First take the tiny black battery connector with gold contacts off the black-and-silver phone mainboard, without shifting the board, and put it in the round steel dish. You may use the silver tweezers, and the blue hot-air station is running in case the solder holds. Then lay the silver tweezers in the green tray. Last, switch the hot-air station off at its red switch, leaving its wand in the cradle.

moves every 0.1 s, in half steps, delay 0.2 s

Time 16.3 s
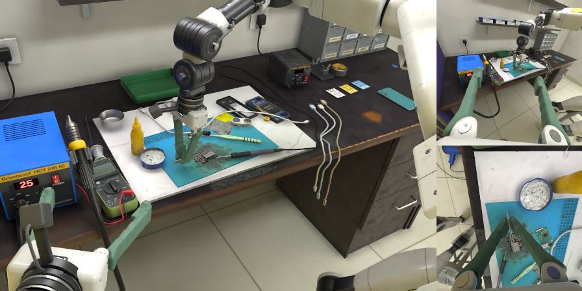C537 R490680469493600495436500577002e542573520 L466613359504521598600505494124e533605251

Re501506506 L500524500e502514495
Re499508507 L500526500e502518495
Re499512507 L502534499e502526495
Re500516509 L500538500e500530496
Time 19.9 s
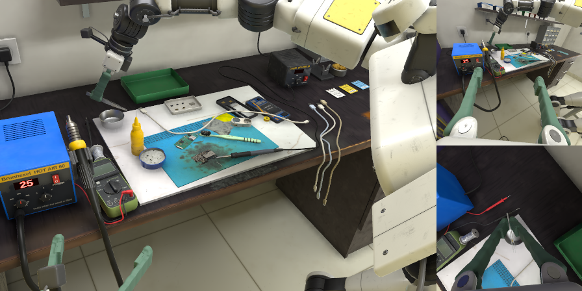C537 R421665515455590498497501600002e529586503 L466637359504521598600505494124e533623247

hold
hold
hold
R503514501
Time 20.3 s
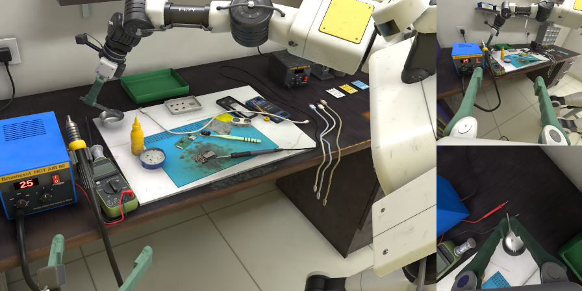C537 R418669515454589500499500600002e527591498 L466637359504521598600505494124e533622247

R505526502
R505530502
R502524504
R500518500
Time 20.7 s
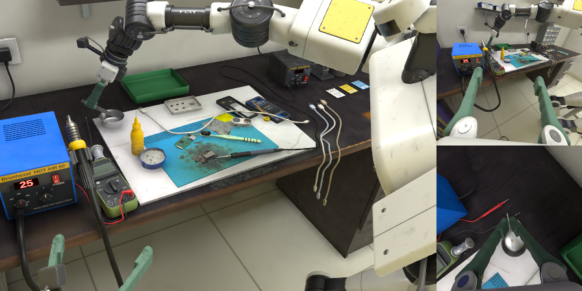C537 R418673516454589500499500600002e528592500 L466637359504521598600505494124e533622247

R499512498
R500508500
R500506500
hold
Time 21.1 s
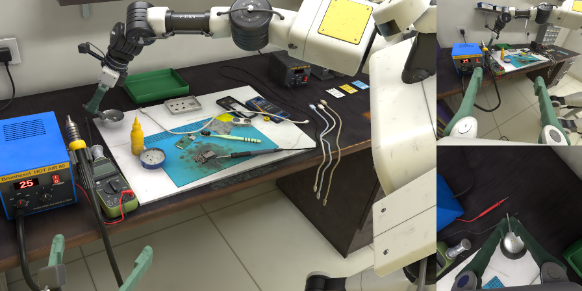C537 R418676516454589499499500600002e528594499 L466637359504521598600505494124e533622247

R500502500
hold
hold
hold
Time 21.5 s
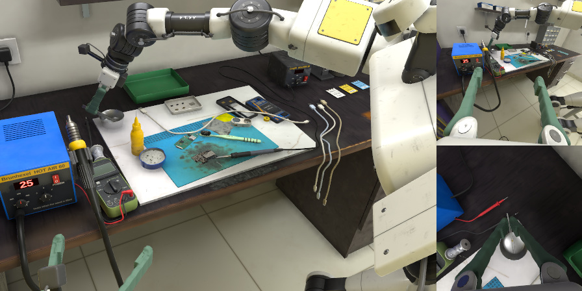C537 R418676516454589500499500600002e527595499 L466637359504521598600505494124e533622247

R500502500500500500510
R500502500500500500507
hold
hold
hold
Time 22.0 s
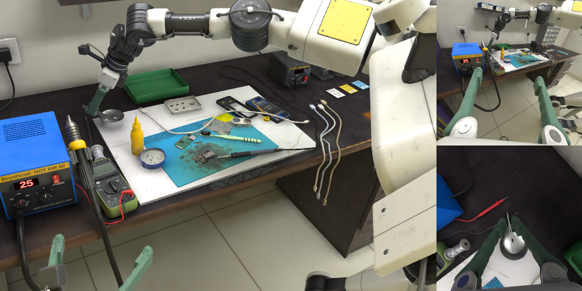C537 R418676516454589500499500600008e527595499 L466637359504521598600505494124e533622247

hold
R500500500500500500492
hold
hold
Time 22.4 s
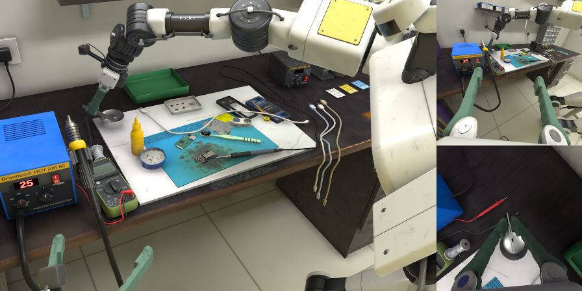C537 R418676516454589499499500600002e527595499 L466637359504521598600505494124e533622247

hold
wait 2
R500478500
R501456502
R506450511504500498500
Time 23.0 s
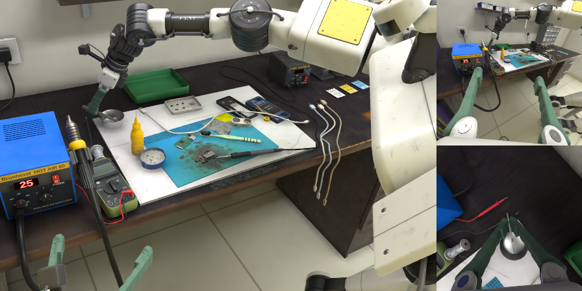C537 R418676516454589499499500600001e528594500 L466637359504521598600505494124e533623247

R513462520507500496500
R522474541514500492500
R531486563521498489500
R539494577528498485500
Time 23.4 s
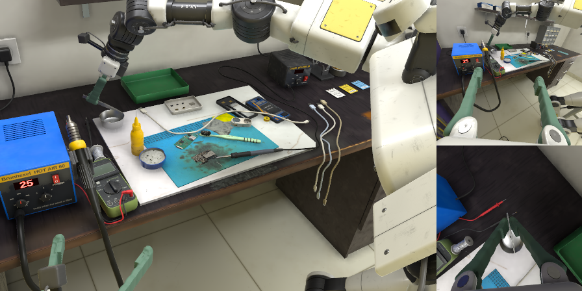C537 R420667519455589503499496600001e528587501 L466637359504521598600505494124e533622247

R545500587533498485500
R546506589533498485500e499510498
R547510593533500485500e495522496
R547516591532500483500e498524496
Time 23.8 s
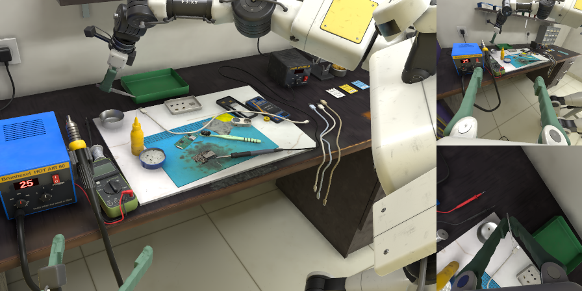C537 R429666537464591522496475597001e528587501 L466637359504521598600505494124e533623247

R547520591530498484500e503524505
R547524588529498487500e503532514
R546526589529500487500e506536511
R544534583526500486500e505538509
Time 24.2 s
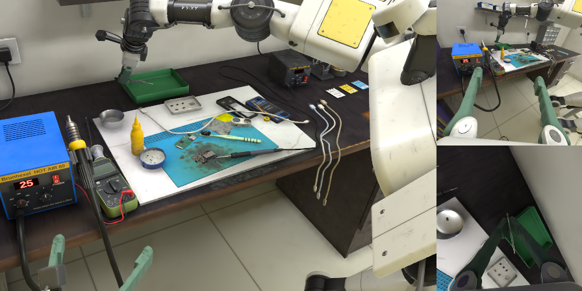C537 R438669556474587541491455589001e529592502 L466637359504521598600505494124e533622247

R534532568522498490500e504538512
R524530549517500493500e504536500
R519538531511500494500e500538491
R507538512e497540486
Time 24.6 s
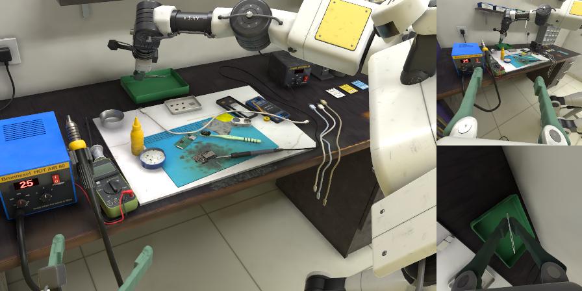C537 R447676573480581556486441580001e529600504 L466637359504521598600505494124e533622247

R499536503e496536484
R499534498e499534485
R500524500e500530487
R500512500e501518493
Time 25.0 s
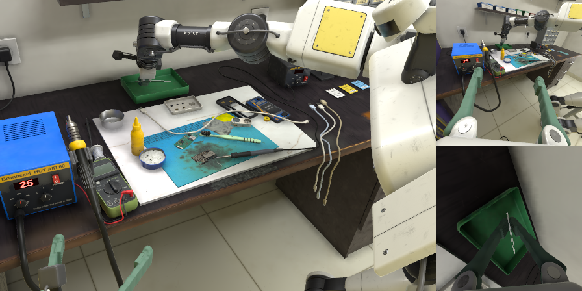C537 R448684575482579558484439578001e529608501 L466637359504521598600505494124e533623247

R500506500e499506498
hold
hold
R500496500500500500515
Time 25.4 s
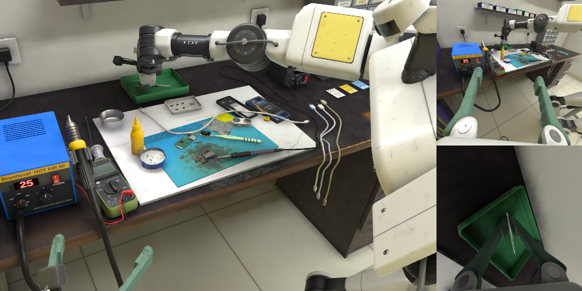C537 R448687575482579559484439578001e529610500 L466637359504521598600505494124e533623247

R500496500
R500496500
R500496500
hold
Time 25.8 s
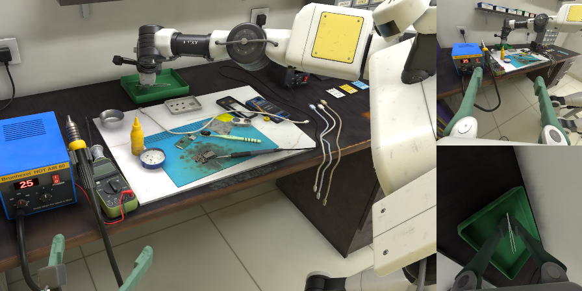C537 R448686576482579559484439577011e529609500 L466637359504521598600505494124e533623247

hold
hold
R505490493 L476504531492490498460
R507476480 L452506562481480494460
R506460474e518432550 L443506580476474493460
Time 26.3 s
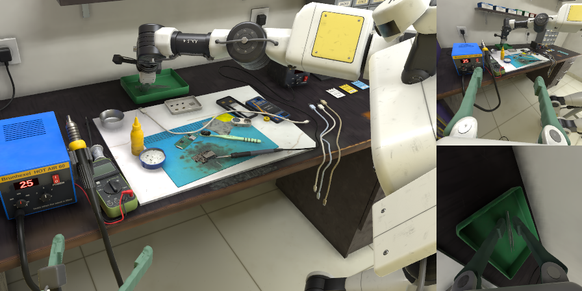C537 R448685575482579559484439577016e529606503 L466638360504522598600504495124e531624248

R509458470 L440508582474472494460
R509446466 L436508584474470494460
R512440459 L435508585474470494460
R514432458 L435508585474470494460
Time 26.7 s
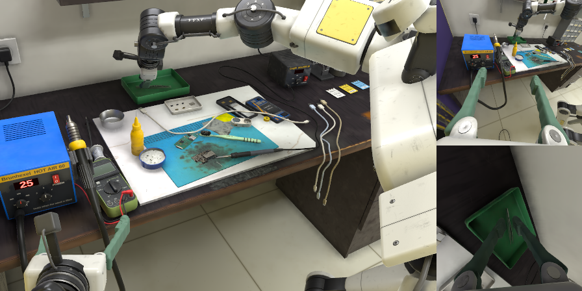C537 R450677569481579559484438577016e533592512 L453639377488538592599500513092e517627261

R516428457 L436506584473470492460
R515424456 L441512580474472494460
R513426457 L445520575477474494460
R511448469 L454534563482480496472
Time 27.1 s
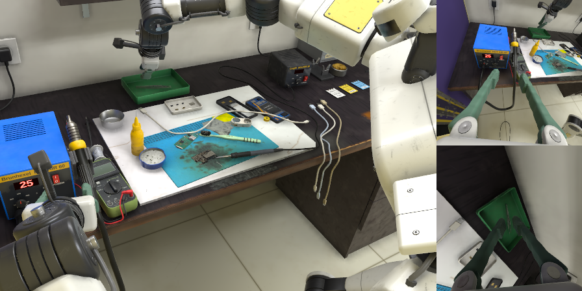C537 R453662560481579559484438577016e537578516 L439641395473555579594498534035e500624282

R504478486500502500500 L466548550488486499500
L474564541
L480574535497496499500
L484576529
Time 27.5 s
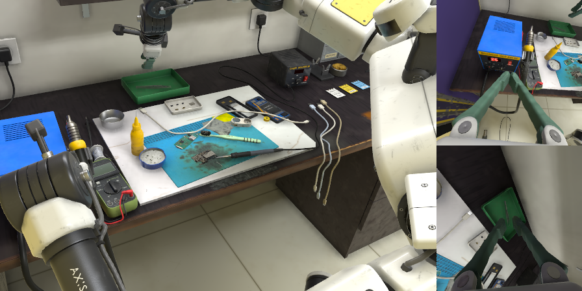C537 R455653555481579559485438577016e538574515 L430649408466564569589500545000e493625297

L486574528
L491554521
L496524509
hold
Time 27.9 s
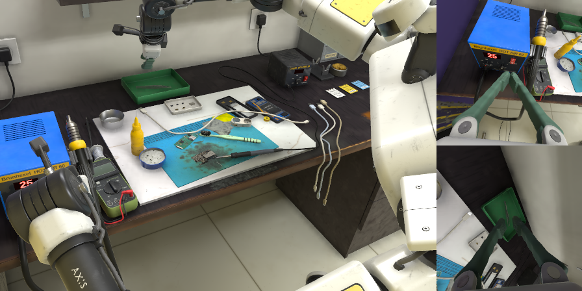C537 R455653555481579559485438577016e538574515 L427665414466565568589500546000e494631303

hold
L497504511
L493512522
R501502502 L494514526
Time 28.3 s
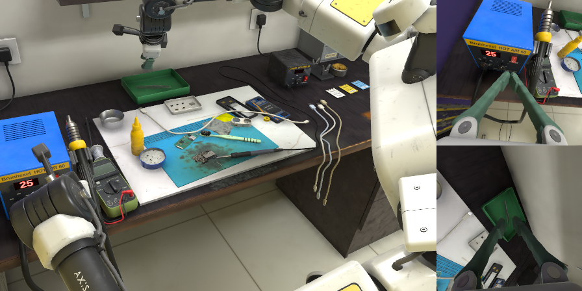C537 R455653555481579559485438577016e538574515 L426667415465565568589500546000e494632303

L494512523
L493506524
L490502524
R499500498 L492500518
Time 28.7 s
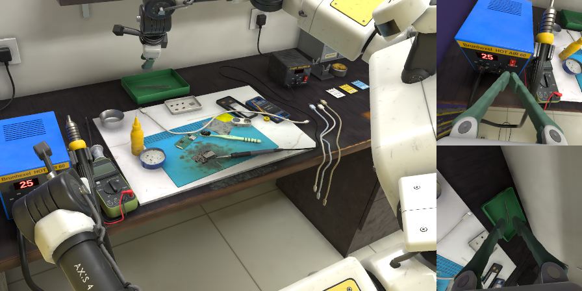C537 R455653555481579559485438577016e538574515 L425669420465565568589500546000e493632308

L494502510
L498500508
L498500508
hold
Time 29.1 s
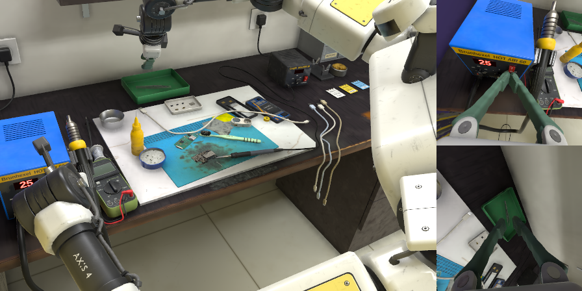C537 R455653555481579559485438577016e538574515 L423670424465565568589500546000e492632312

hold
hold
R500500500500500500540 L508492485501500502522
R501500502500500500540 L515484469
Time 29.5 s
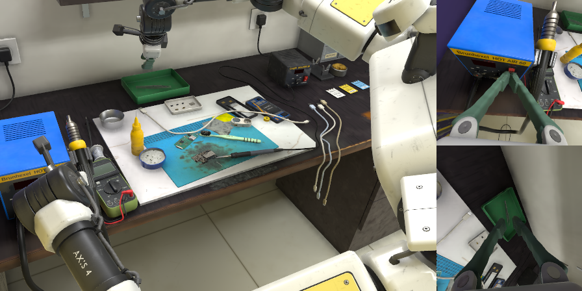C537 R455653555481579559485438577016e538574515 L423670424465565568589500546000e492632312

R500498500500500500540 L520478457
R500500500500500500538 L520472457
L520464457
L521458459
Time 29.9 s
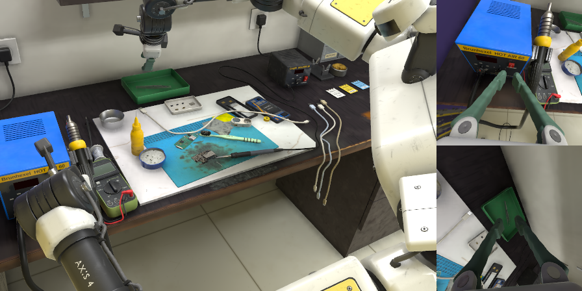C537 R455653555481579559485438577041e538574515 L426666418464564568589501546022e494631303

L519448460
L519444460
L521444459
L519446463
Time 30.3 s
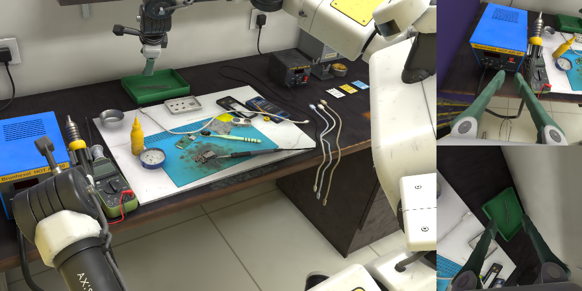C537 R455653555481579559485438577059e538574515 L431656409464564568589501546022e495627295

L511466478
L505490493
L500500500
hold
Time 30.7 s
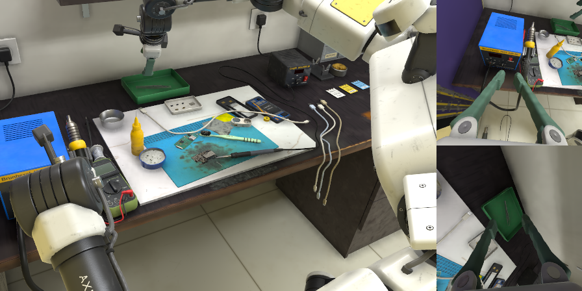C537 R455653555481579559485438577059e538574515 L434647402464564568589501546022e495623291

hold
R500498500
hold
hold
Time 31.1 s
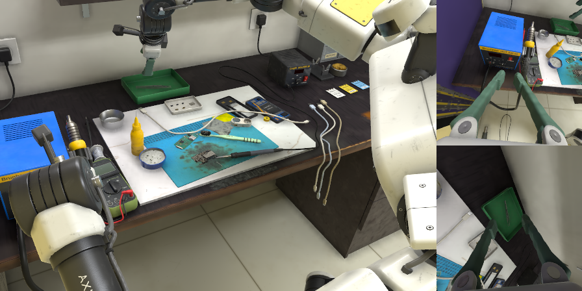C537 R455653555481579559485438577059e538574515 L434647402465564568589500546022e495623291

hold
hold
hold
hold
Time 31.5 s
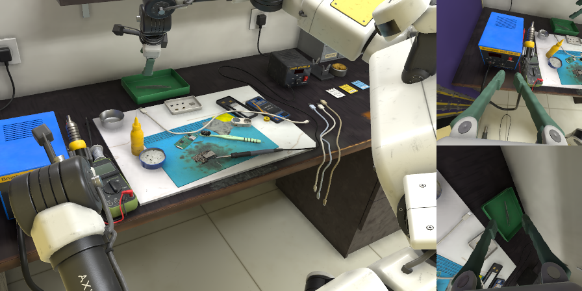C537 R455653555481579559485438577059e538574515 L434647403465564568589500546022e495623291

hold
hold
hold
hold
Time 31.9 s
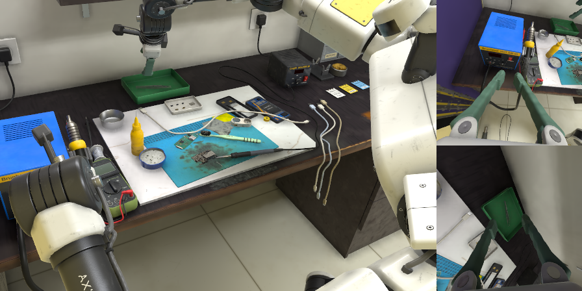C537 R455653555481579559485438577059e538574515 L434647403465564568589500546022e495623291

done
